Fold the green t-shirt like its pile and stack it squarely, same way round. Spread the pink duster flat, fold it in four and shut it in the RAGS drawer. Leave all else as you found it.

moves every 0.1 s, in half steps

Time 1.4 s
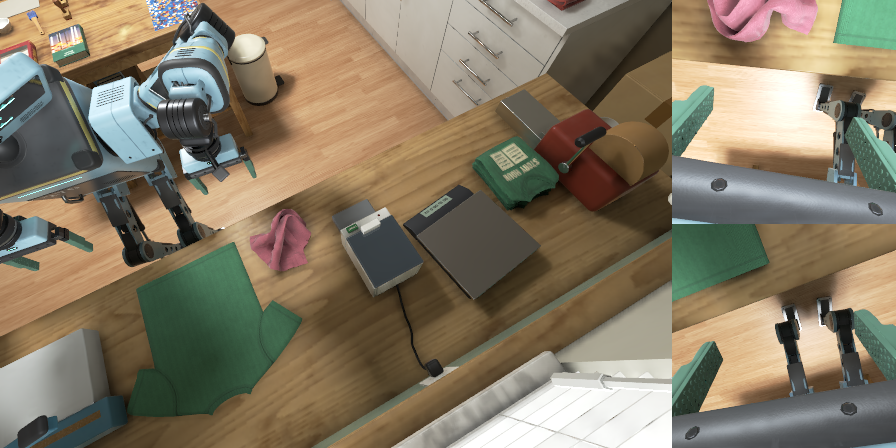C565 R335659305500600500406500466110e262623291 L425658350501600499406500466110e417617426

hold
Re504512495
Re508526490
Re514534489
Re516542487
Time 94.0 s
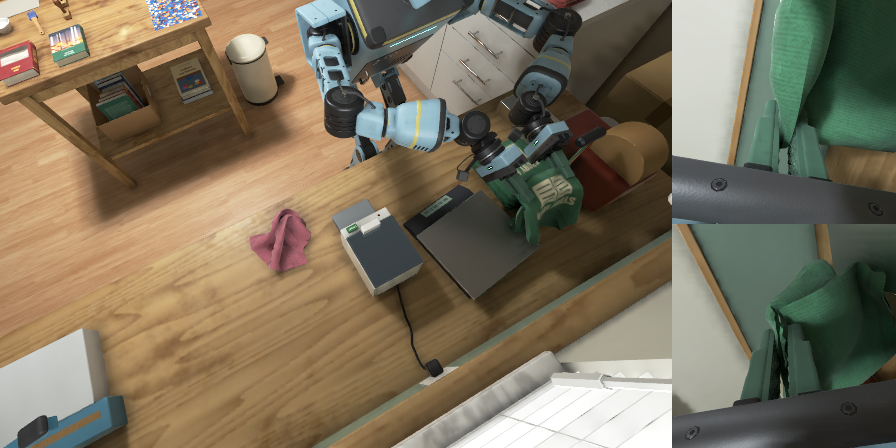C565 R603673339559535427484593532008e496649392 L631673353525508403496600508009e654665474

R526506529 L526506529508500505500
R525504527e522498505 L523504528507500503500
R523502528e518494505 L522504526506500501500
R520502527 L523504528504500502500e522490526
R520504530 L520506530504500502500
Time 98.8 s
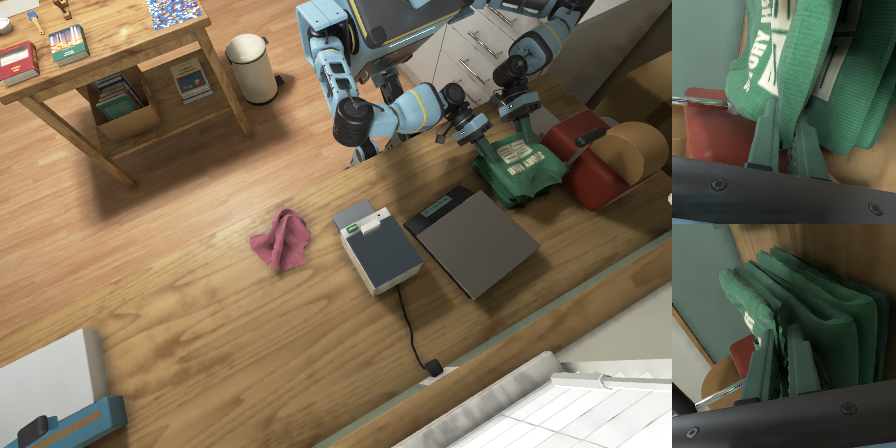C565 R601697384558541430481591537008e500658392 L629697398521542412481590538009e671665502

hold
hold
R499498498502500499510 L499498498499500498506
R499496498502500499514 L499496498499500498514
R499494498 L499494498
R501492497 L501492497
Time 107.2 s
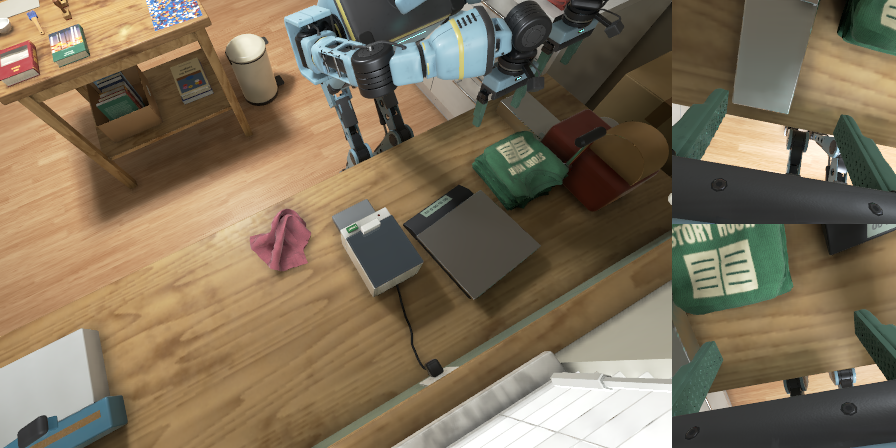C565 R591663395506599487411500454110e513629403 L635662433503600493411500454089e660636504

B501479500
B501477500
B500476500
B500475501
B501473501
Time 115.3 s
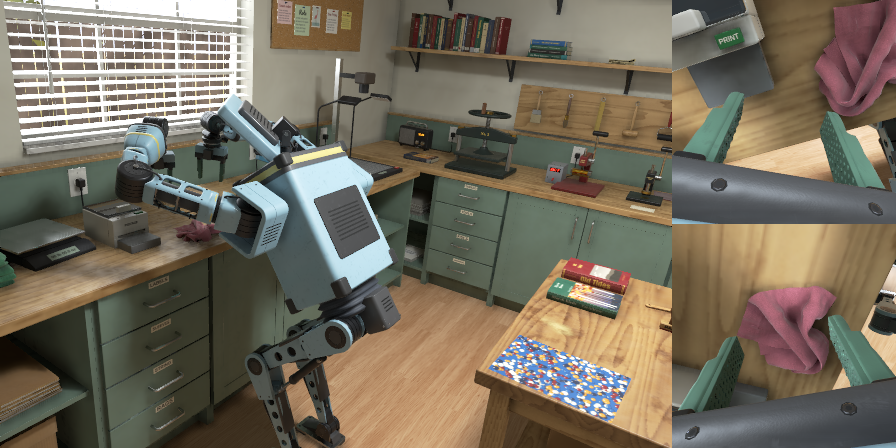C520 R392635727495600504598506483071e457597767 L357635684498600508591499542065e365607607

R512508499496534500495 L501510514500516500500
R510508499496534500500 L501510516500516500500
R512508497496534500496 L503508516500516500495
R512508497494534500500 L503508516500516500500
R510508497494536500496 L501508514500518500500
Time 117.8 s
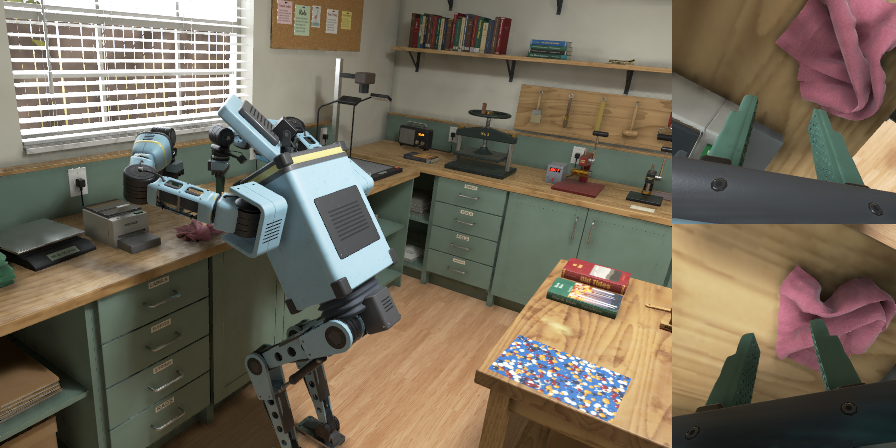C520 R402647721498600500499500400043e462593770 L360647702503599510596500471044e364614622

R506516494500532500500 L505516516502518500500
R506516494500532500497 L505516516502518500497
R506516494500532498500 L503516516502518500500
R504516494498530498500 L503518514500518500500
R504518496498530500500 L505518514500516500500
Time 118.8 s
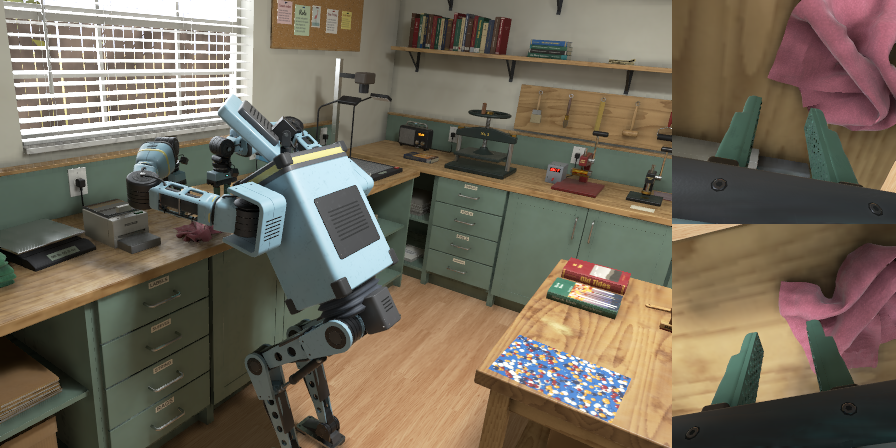C520 R404657718500600500444500417037e461593769 L362656709506599511581501441038e364620628

R502520496500526500500 L503522510500514500500
R502522496498524498500e496498494 L503522510500514500500
R500524496498518498500 L503524510502510500500
R500526496500510500500 L503530510502506500500
R500534494500504500500 L503538508e500510502
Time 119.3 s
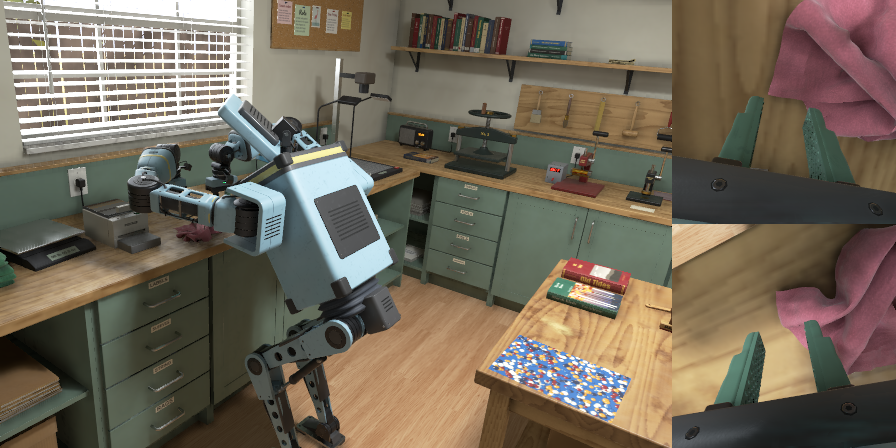C520 R404663717500600500429500430034e460593768 L363663712508599511574502433035e364624630

R498540494500502500500 L503546508
R498540494 L502548506
R498538494 L502546506
R498522498 L502526504
hold
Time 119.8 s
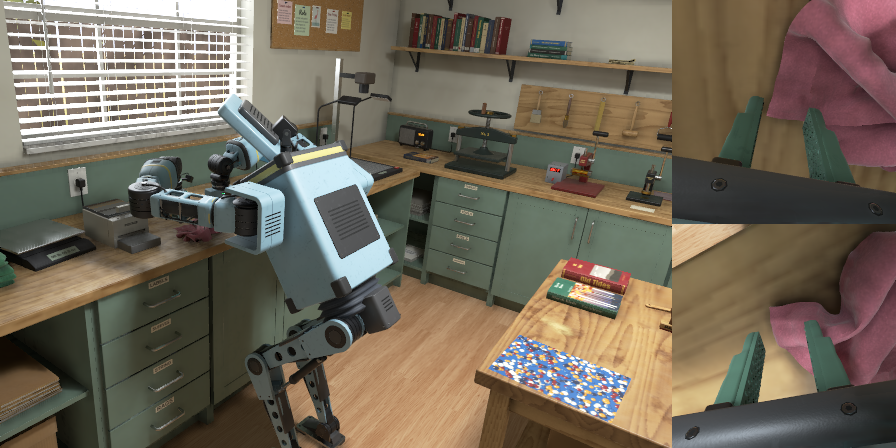C520 R404673716501600500428500430034e457597767 L364674714508599511574502433035e364628631

R500500500
hold
R500502500
R500510500 L500508500
R502520500 L500518498
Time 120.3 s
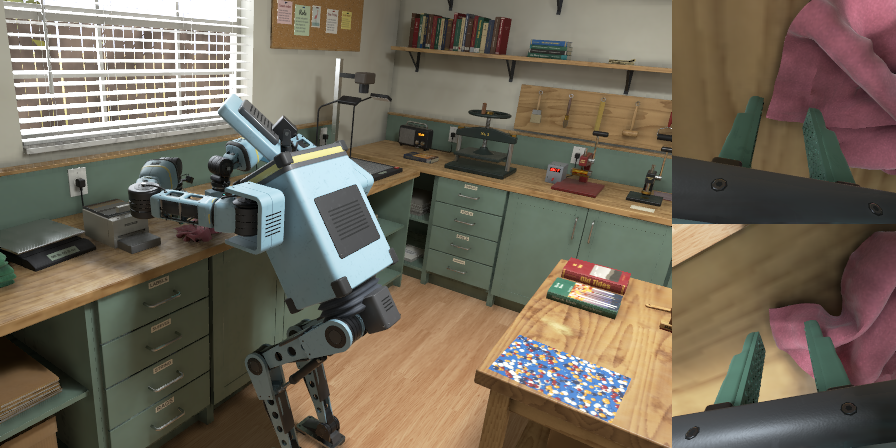C520 R404674716500600500428500430034e456598767 L364676714508599511574502433035e364629631

R502526500 L500524498
R502528500 L500526498
R502530500 L500526496
R502528500 L500526496
R502524500500500502500 L502524498
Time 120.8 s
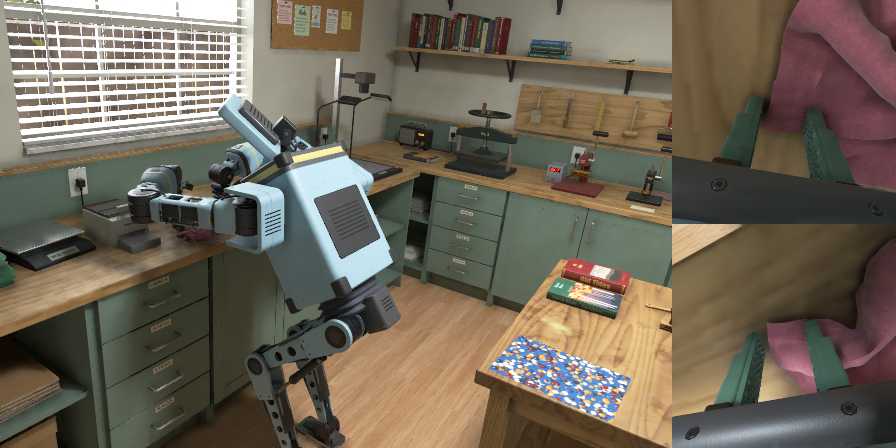C520 R404682716500600500428500430034e455602767 L364682713508599511574502433035e364632630

R502524500 L502520498
R502518500 L500518498
R500514502 L500514498
R500512502 L500510498
R502508502
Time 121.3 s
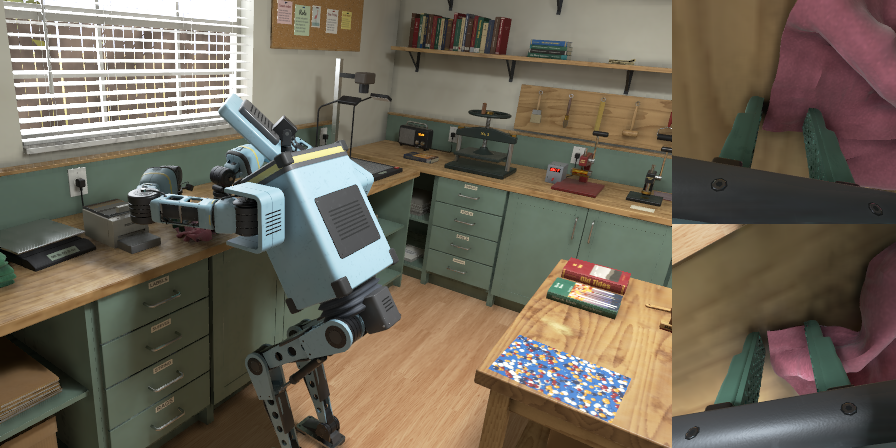C520 R405683716499600499428498430034e455603768 L364682713508599511574502433035e364633630

L500508498
R500506500
hold
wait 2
R500506500502500498495 L500506498500500500495
R498506498 L502506496
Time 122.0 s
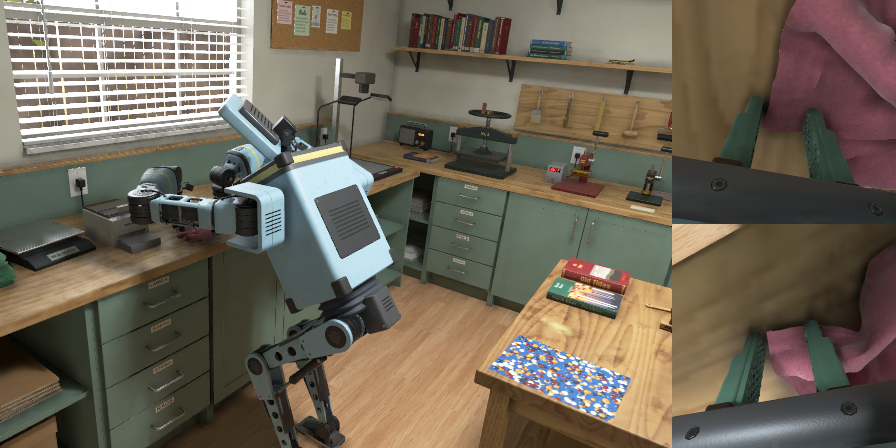C520 R404683715499600500428499430029e455603768 L364682713508599511574502433030e364633630

R498506498500500498493 L502506496500500500494
R496506496 L504508496
R496506496500500498496 L504506496500500500494
R496506496 L504506496
R496506496502500500494 L504508496500500500496
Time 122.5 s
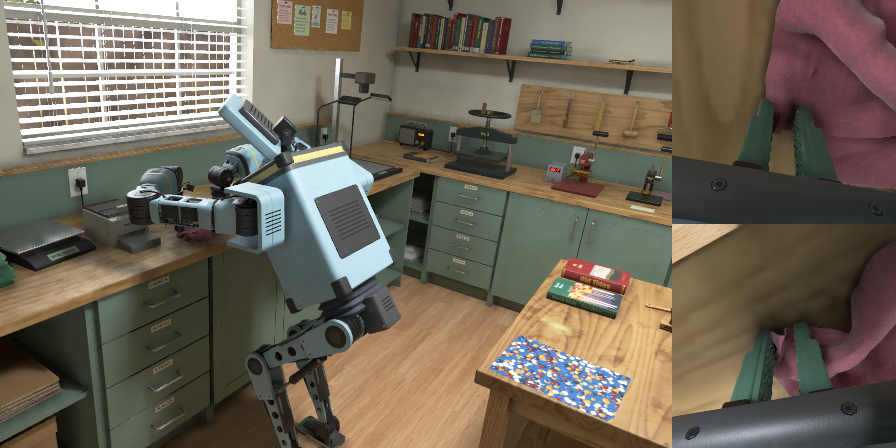C520 R403683714499600499428499430018e454603767 L365682712508599512574502433018e364633628

R496504496 L504508496
R496506496500500498497 L504508496500500500496
R496506496 L504506496
R496506496500500500495 L504508496498500500495
R496506496 L504508496
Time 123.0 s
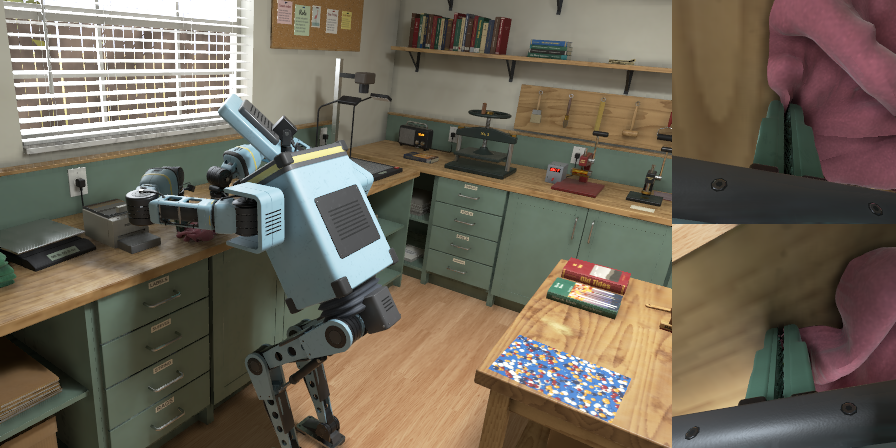C520 R402683713499600500428499430002e453603766 L366682711507599512574502433003e363633627

R496504498
L502508498
R498506500
R500506500500500498490 L500506498
hold
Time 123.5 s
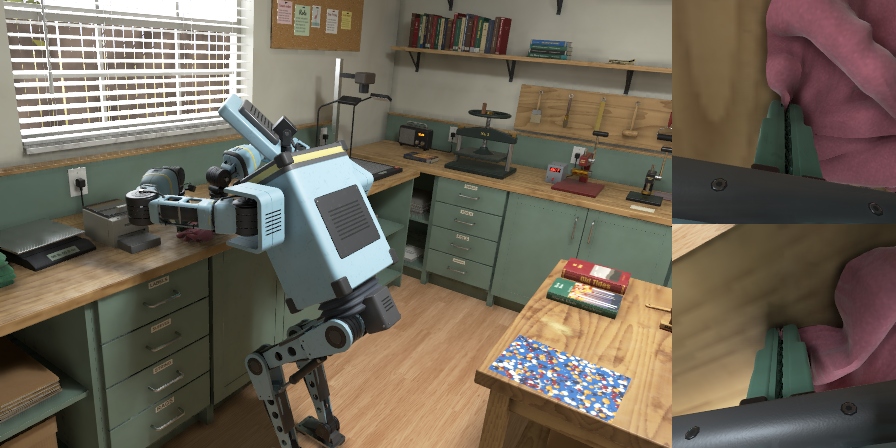C520 R402683713500600500428500430002e452603765 L366682710507599511574502433003e363633627

L500508498
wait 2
R500490500500498500500 L500494498
R500476502500496500500 L500480498500500498500
R498464502502494500500 L498468500
R500462502502494500500 L500464500
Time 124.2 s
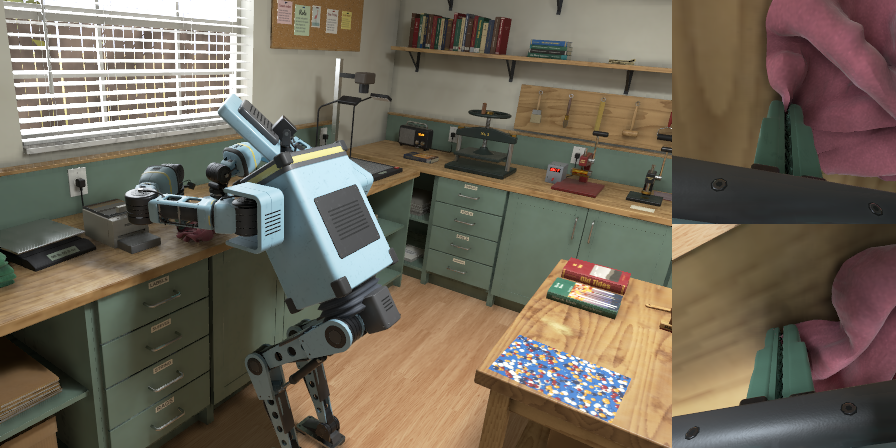C520 R402679713500600500430500429002e454601765 L366679710508599511574502433003e363632627

R500462504500492500500 L500464502
R501462508500490500500 L500464502
R499464510502486500500 L498464502500498502500
R499464512502480500500 L498464500
R501462516502474502500 L500464500500498502500
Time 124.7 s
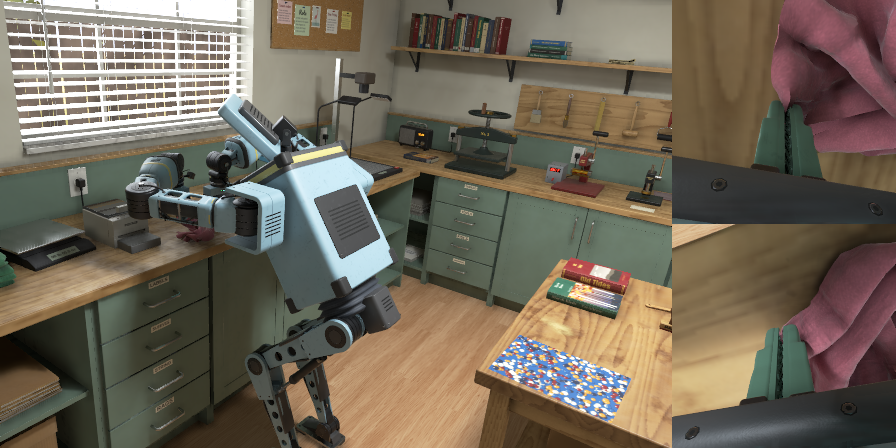C520 R402668715499600501439500421002e456597767 L366669710507599512575502434003e363627628

R502464522502472502500 L500462502500498504500
R502464526504472502500 L500464504500498504500
R500464528504474502500 L500464504500498504500
R501464532502472502500 L500464504500498504500e502476506
R501464534502470502500e523490516 L500464504502498504500e500474504
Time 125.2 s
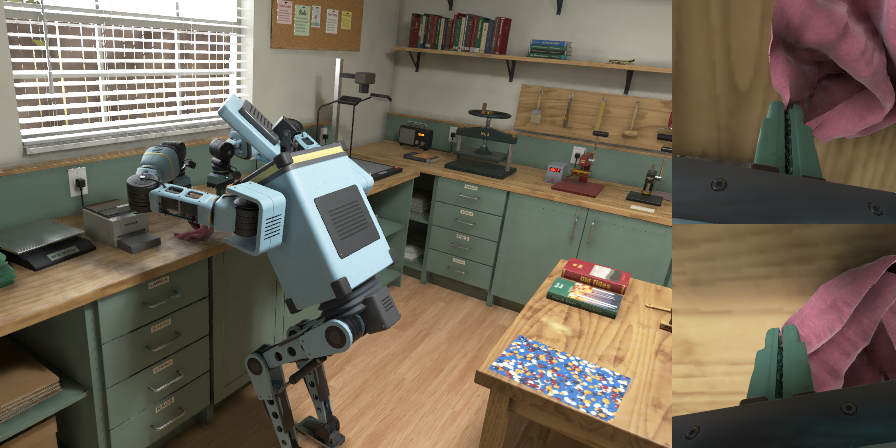C520 R402658723497600503462502407002e462595771 L366659711503599512576505435003e364621629

R501464536504470502500 L500462504502496504500e504474502
R497460536504470504500 L498460504e504476506
R499466536504470502500 L498468504500498504500
R497464536504470502500 L498466506500498504500
R497462534506470504500 L501460508502496506500
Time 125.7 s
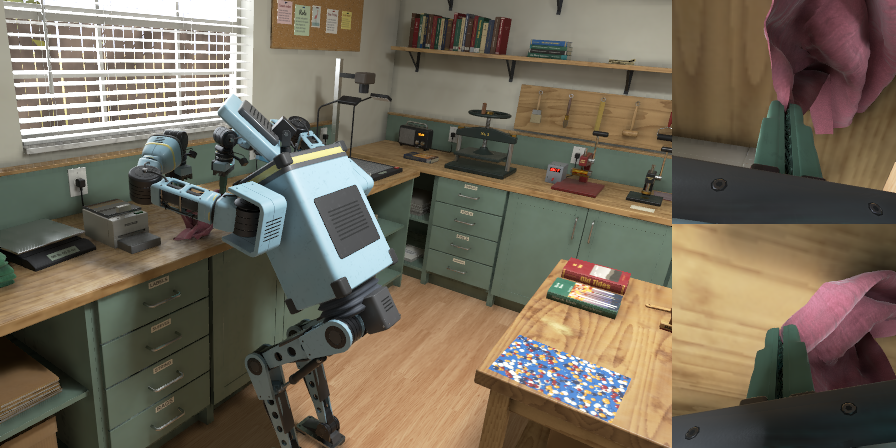C520 R402648733493600505490505401002e468593775 L366648712500599514577509437003e365616631

R497464532508470503500 L498464506503496508500
R495464533510470503500 L496464506503496510500
R495464533510470503500 L496464506503496510500
R493464533510470505500 L497464508503498510500
R493466533510472505500 L499466510503498508500
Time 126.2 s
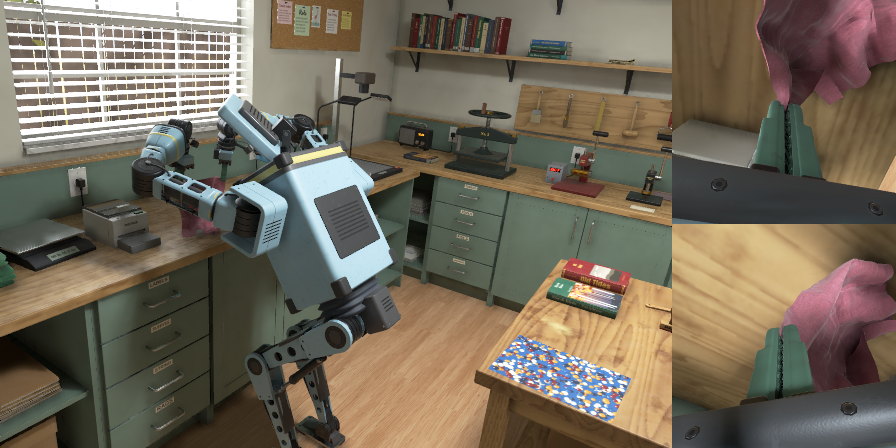C520 R401638742487599511518513402002e472591777 L365638714491598516578517440003e367610633

R493468533510472503500 L497466510503496508500
R493466533510472503500 L495468510503496510500
R491466533510472503500 L495468510505496510500e508476505
R490468531508472503500 L497466510505498508500e510472503
R488468529508472503500 L497468510503498508500e511478507
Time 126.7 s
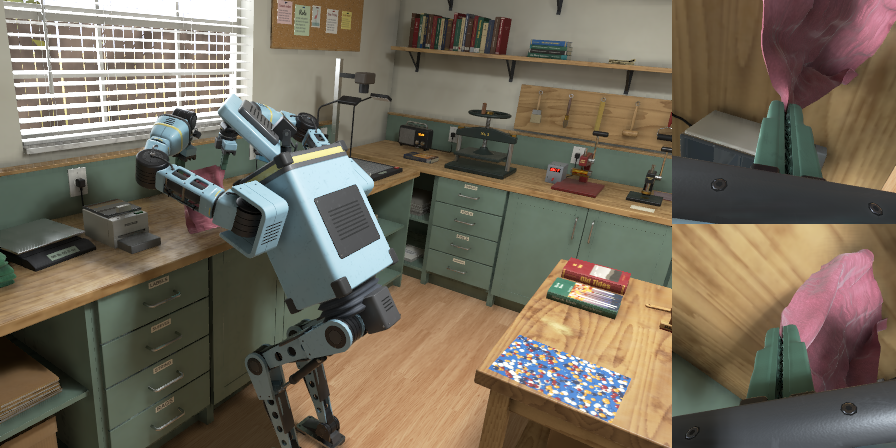C520 R399629750481597516542523412002e475589778 L365629717483597519578525443003e369604635

R488468529510472505500 L495468510503496508500
R488468527510474505500 L495468508503496508500
R488468527510476503500 L495470508503498508500
R488468527510478503500 L493470511505498510500
R486470525512478503500 L493468511505498510500
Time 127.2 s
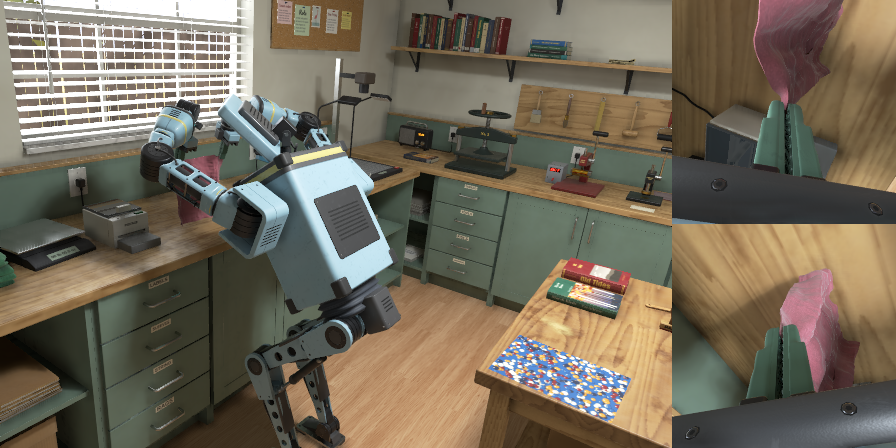C520 R395620758473594519560532427002e477588779 L363621720475595521578532446003e372599637

R486470523512478503500 L493470511505498510500
R486472521512480503500e496504500 L493472509505498510500
R486472521510482503500e494508502 L493472509503498508500
R486476521510484503500e498502500 L493474511503498508500
R488478521510484503500e500496498 L493476511503498508500
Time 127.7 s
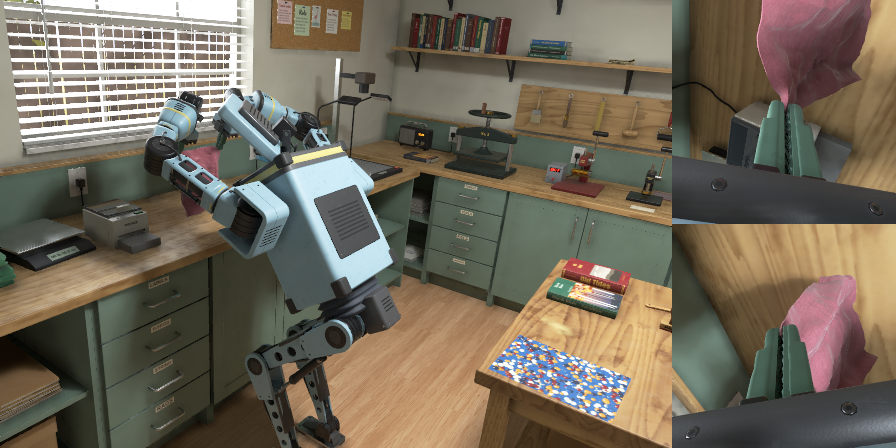C520 R392612764466591523571541443002e477588778 L361613722467591523576540449003e375595640

R487478517510486503500e502494496 L494480506503498508500
R493486509 L496488502
hold
R500500500500498500500
R500500500 L500500502
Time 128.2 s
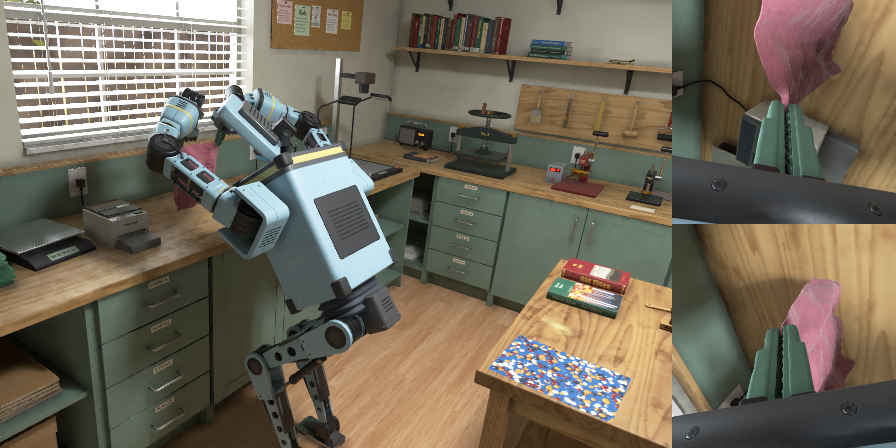C520 R390609767464590525574544450002e477588778 L360610723464590524575543450003e376593640

hold
L500500500
hold
hold
hold
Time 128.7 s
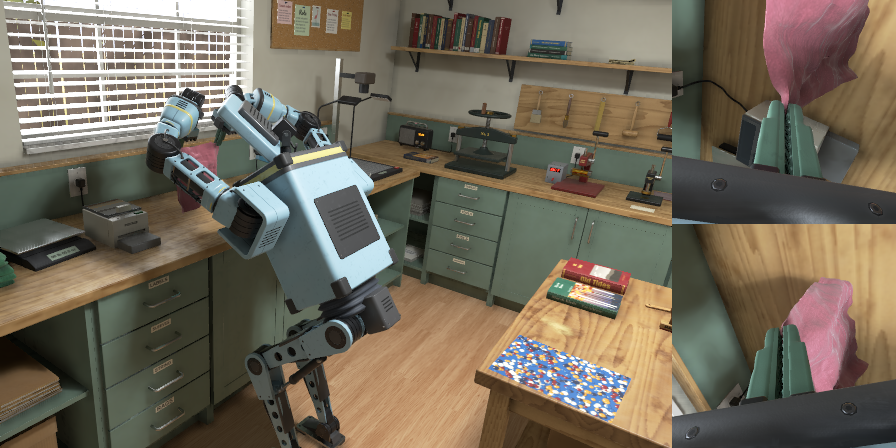C520 R390609767464590525575544450002e477588778 L360610723464590524575543450003e376593640

hold
hold
hold
hold
hold
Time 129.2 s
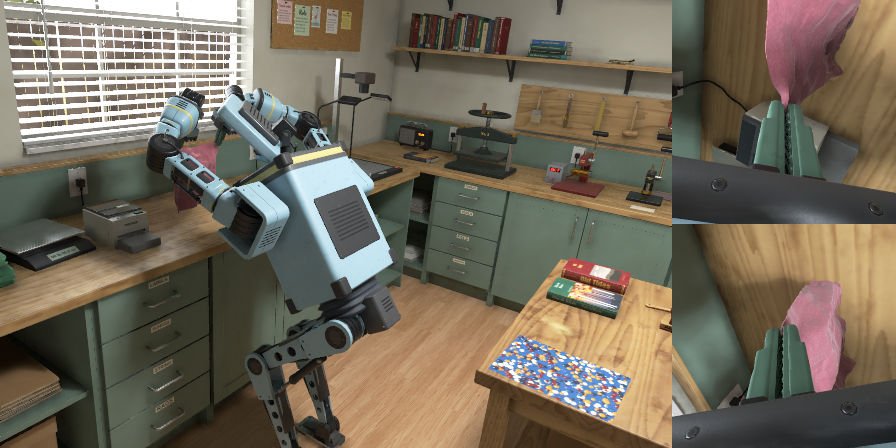C520 R390609767464590525575544450002e477588778 L360610723464590524575543450003e376593640

hold
hold
hold
hold
hold
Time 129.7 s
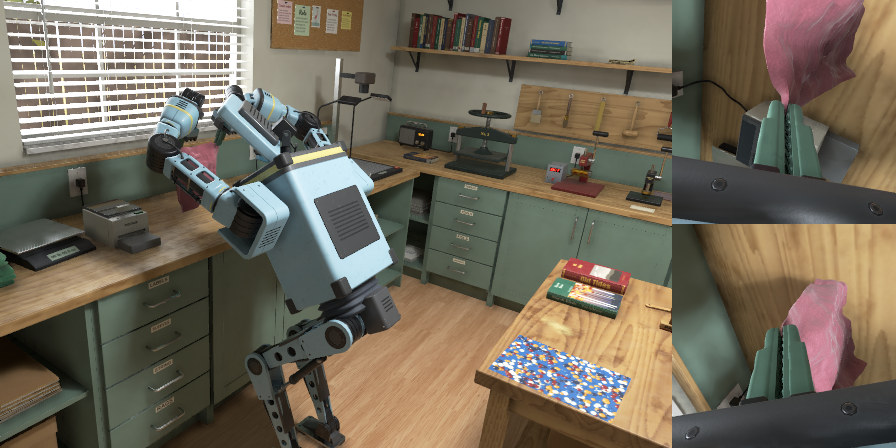C520 R390609767464590525575544450002e477588778 L360610723464590524575543450003e376593640

hold
hold
hold
hold
hold
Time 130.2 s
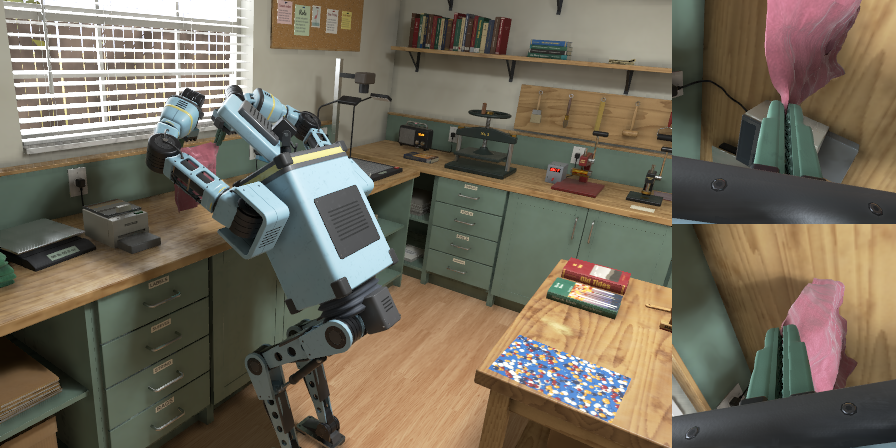C520 R390609767464590525575544450002e477588778 L360610723464590524575543450003e376593640

hold
hold
hold
hold
R498500500 L498500500
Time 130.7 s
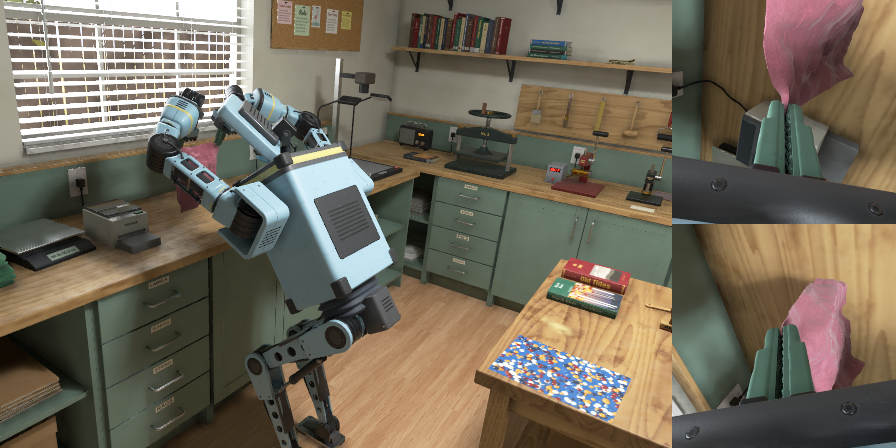C520 R390609767464590525575544450002e477588778 L360610723464590524575543450003e376593640

R488500505502500502500 L488500505502500502500
R479502512502500504500 L477502508504500504500
R471504516502500506500 L469504510504500506500
R467506517505500508500 L465504513505500508500
R463508519505500508500 L465504517505502508500
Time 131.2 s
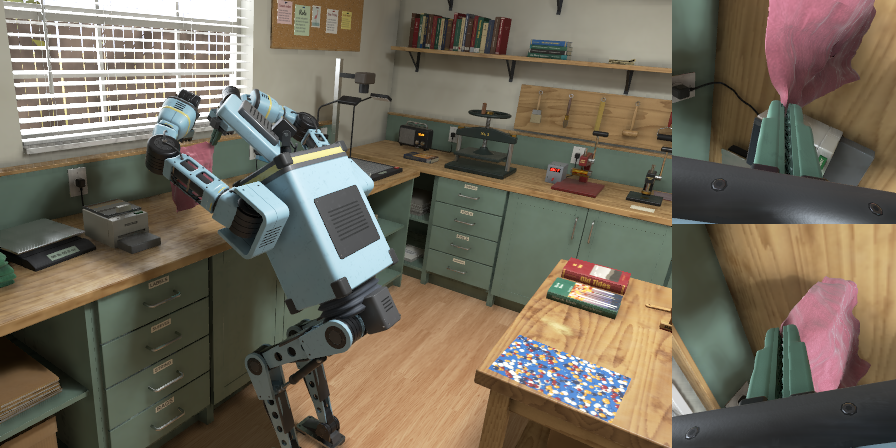C520 R384610770460588527573548451002e474589777 L354610726460588527573548451003e375595641

R464508521505500508500 L461506517507500508500e498504502
R462508523507500510500 L459508519507500508500e498506504
R464510523507500510500 L461506519507500510500e498506504
R464512523505500508500 L464510521507502510500
R464512525505500508500 L464512521507500508500
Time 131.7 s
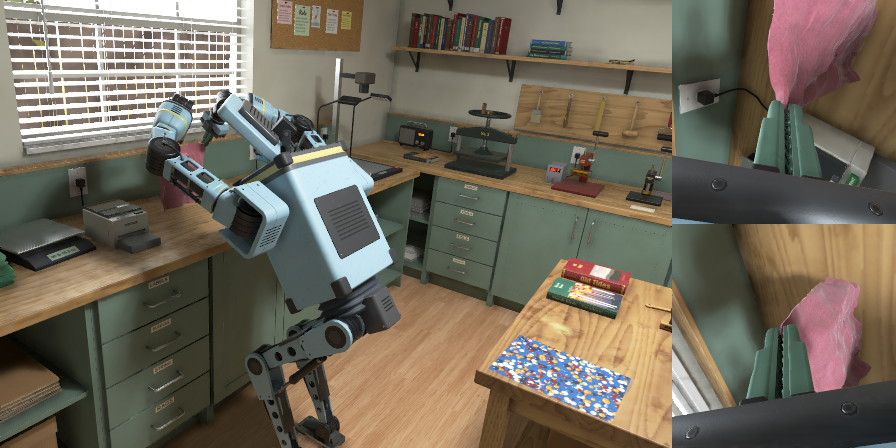C520 R374613776454583531569555453002e470592776 L343612731454583532569556454003e375596642

R466514525507498508500 L464514521505500508500
R468516525507498508500 L466514521505500508500
R472514522505500508500 L470514520505500508500
R473514520505500508500 L471516518505500508500
R475514518505500508500 L475516516504500506500
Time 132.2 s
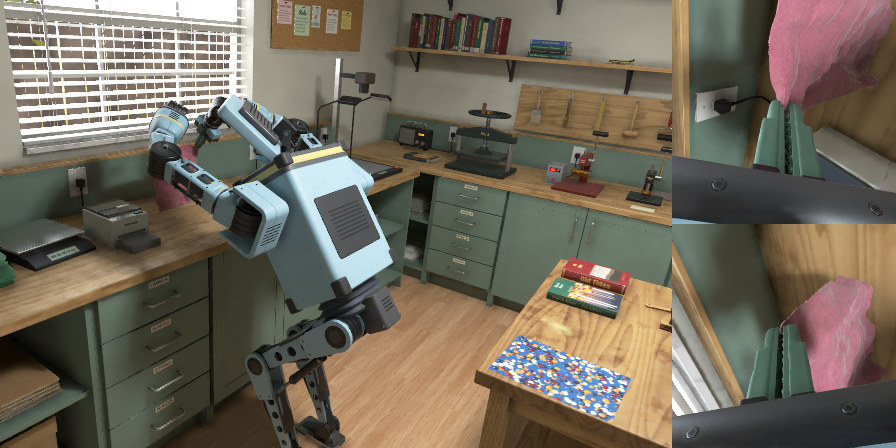C520 R365617782449579535565562456002e466595775 L334617736449578535565562456003e375600646

R479512516 L479514514504500504500
R489508509502500504500 L489508509502500504500
L496502502
hold
L500498500
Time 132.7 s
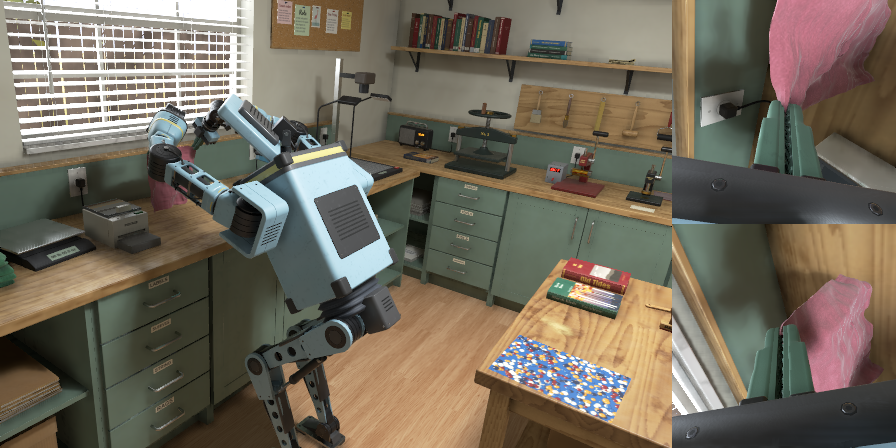C520 R363619785446576536563565457002e465597775 L331618738447577536563564457003e375602647

hold
hold
hold
hold
hold
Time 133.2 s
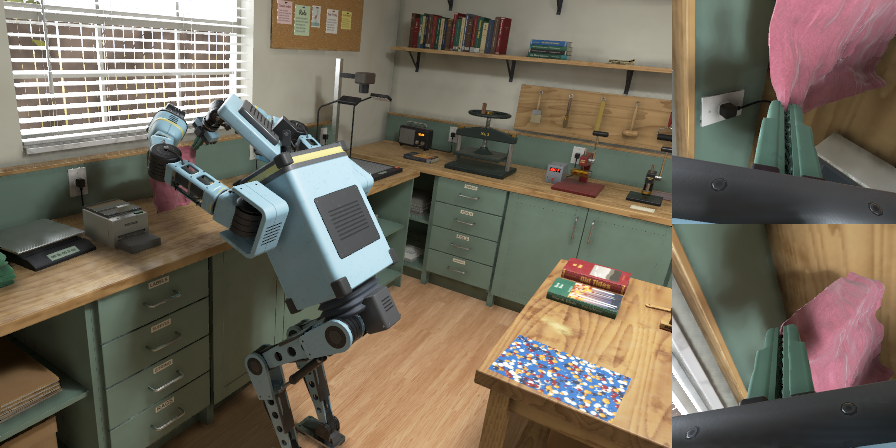C520 R363619785446576536563565457002e465597775 L331618738447577536563564457003e375602647

hold
hold
hold
hold
hold
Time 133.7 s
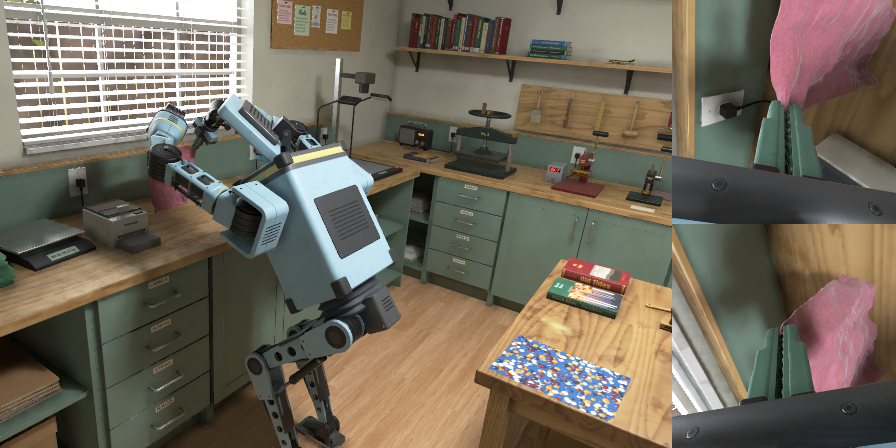C520 R363619785446576536563565457002e465597775 L331618738447577536563564457003e375602647

hold
hold
hold
hold
R504510498 L504510496
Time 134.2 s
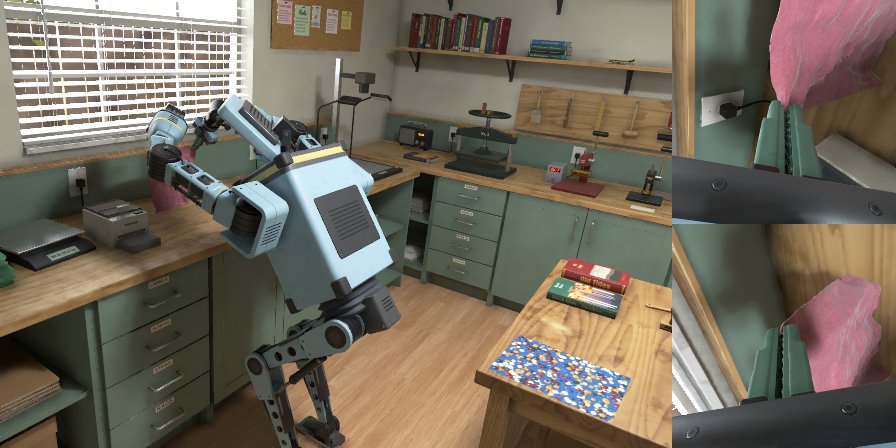C520 R363619785446576536563565457002e465597775 L331618738447577536563564457003e375602647

R510518495 L507518491
R512524495500500498500 L509522489
R513524493 L511522489
R515522491 L511524489e491504483
R517522491 L515524489
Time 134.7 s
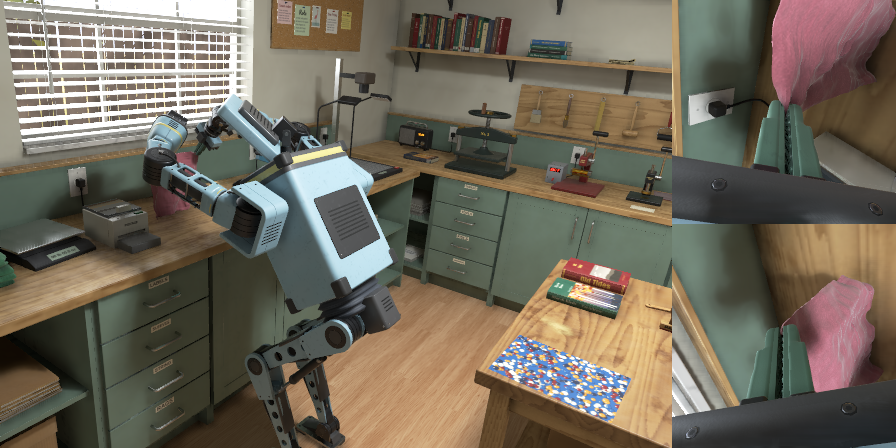C520 R366624783447577536564564457002e468599779 L334624736447576536563565457003e372604642

R521522490 L519522486
R521524486 L521524484
R523524484 L521524484
R523524484 L523526484
R523526486 L523526484
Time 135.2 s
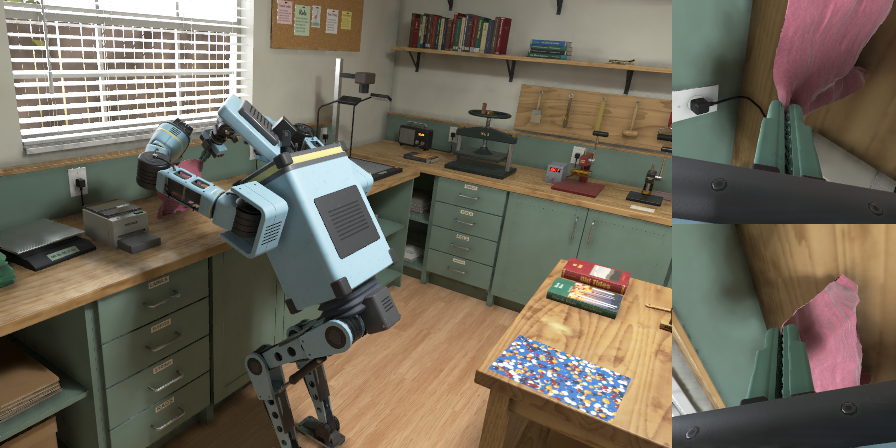C520 R372631779447577536563564457002e473601783 L340631732447576537563565457003e369607636

R523528484e519504513 L523526484
R523528484e519504513 L523528484
R523526484500500502500e519504513 L525530484
R525528484 L525530484500500502500
R525530484 L525530484
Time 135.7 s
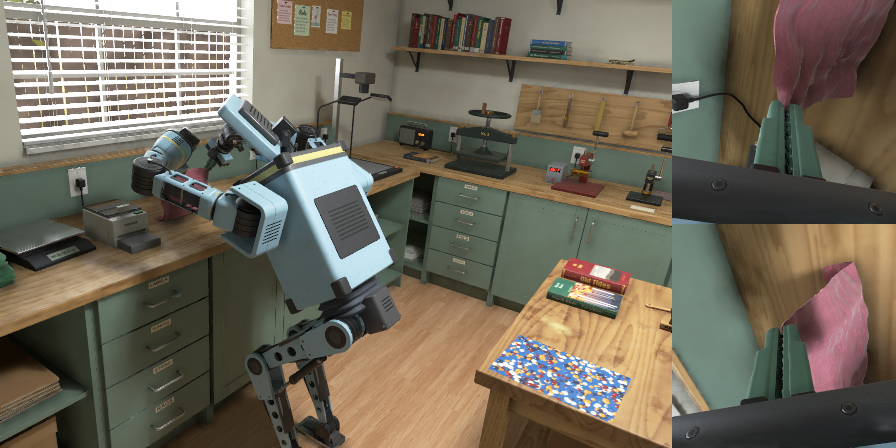C520 R378638775446576536563565457002e477602786 L346638727446576537563565457003e367610632

R525530482 L525530484
R525530482502500502500 L523530482502500500500
R525530482 L525530482502500502500e495508484
R527530484 L525530482e497502486
R527532484 L527532484e497506492
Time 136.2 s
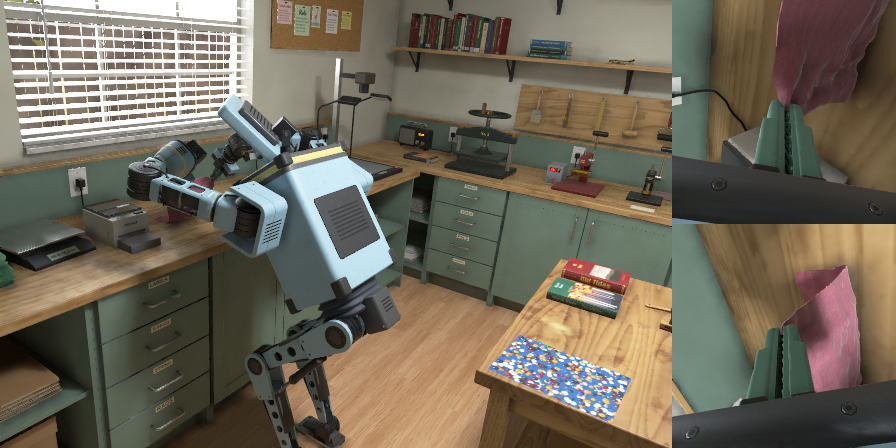C520 R385647770446575537562566458002e481605789 L353647722445575537562567458003e365612627

R527534484500500502500 L527532484e495514492
R527532482 L525530482
R527530482 L527532482
R525532482 L527534482
R525534482 L527534482
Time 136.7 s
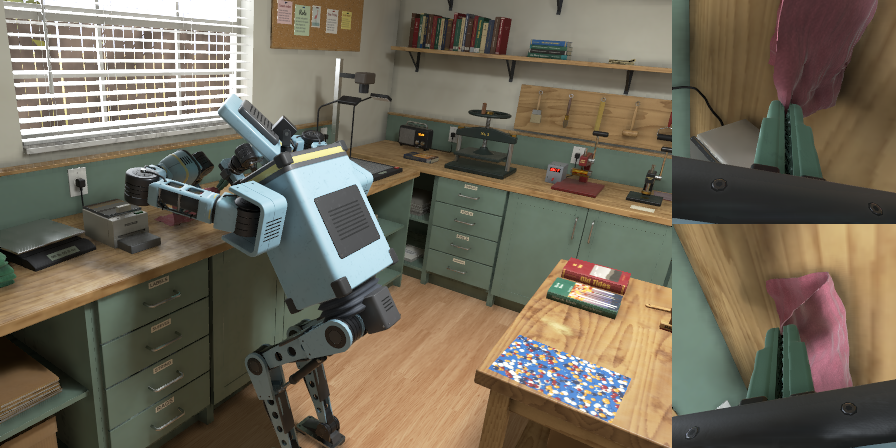C520 R392656765445575537562567458002e483608791 L360656718445575538562566458003e364616625

R527534484 L525532482
R527532484 L525532482
R525532482 L525532484
R525532482 L525534484
R525530482e502506502 L525530484e500510500
